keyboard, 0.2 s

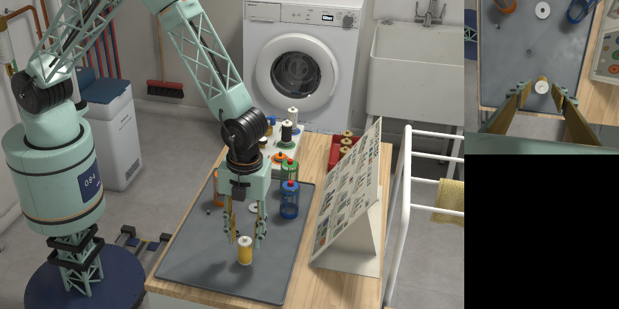R 19 940 1012, 0 100 0, 96 0 -30, 58. Base. Camera 1035, -1 55 83, 100 2 0

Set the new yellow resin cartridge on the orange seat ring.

> f12
